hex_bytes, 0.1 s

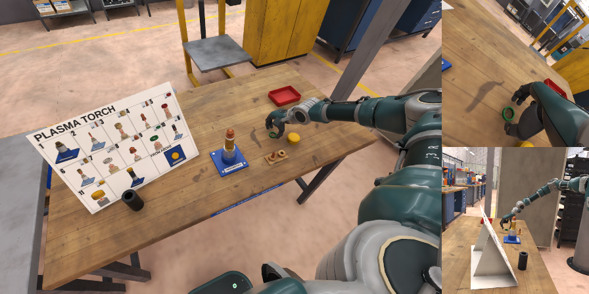R 228 630 563, 1 100 0, -40 1 92, 46, tips 15 16 124, 24 78 125, 6 77 125, -10 40 66, -21 39 59. Base. Head -24 53. Camera 657, 0 80 60, 100 0 0

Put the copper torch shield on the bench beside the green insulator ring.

8827E373A80080080084B8008008008008008008008008008008008007FC80280D800800800800800
